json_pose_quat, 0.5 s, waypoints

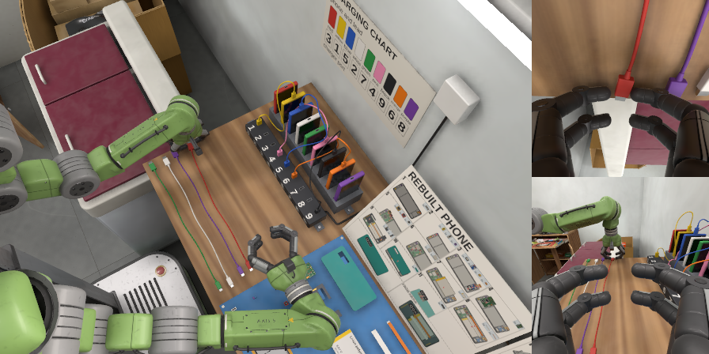R 497 -158 177, 1 99 -10, 100 -1 0, 24, tips 18 -20 130, 18 20 131, -18 20 130, -18 -20 130. L 460 277 4, 0 27 -96, -100 -1 0, 20, tips 18 18 131, 18 -18 130, -18 -18 131, -18 19 131. Base. Camera 366 -433 1172, 19 37 -91, 87 -49 -2
{"right": {"position": [0.497, -0.158, 0.177], "rotation": [0.471, -0.529, -0.521, -0.477], "gripper": 0.024, "thumb": [0.018, -0.020, 0.130], "index": [0.018, 0.020, 0.131], "middle": [-0.018, 0.020, 0.130], "ring": [-0.018, -0.020, 0.130]}, "left": {"position": [0.460, 0.277, 0.004], "rotation": [0.097, -0.704, 0.697, 0.098], "gripper": 0.020, "thumb": [0.018, 0.018, 0.131], "index": [0.018, -0.018, 0.130], "middle": [-0.018, -0.018, 0.131], "ring": [-0.018, 0.019, 0.131]}, "base": [0.000, 0.000, 0.000]}

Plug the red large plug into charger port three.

{"right": {"position": [0.498, -0.158, 0.177], "gripper": 0.099, "thumb": [0.018, -0.064, 0.148], "index": [0.018, 0.066, 0.148], "middle": [-0.018, 0.066, 0.148], "ring": [-0.018, -0.067, 0.148]}, "left": {"position": [0.461, 0.277, 0.002], "rotation": [0.099, -0.698, 0.703, 0.098], "gripper": 0.023, "thumb": [0.018, 0.020, 0.131], "index": [0.018, -0.020, 0.131], "ring": [-0.018, 0.018, 0.131]}}
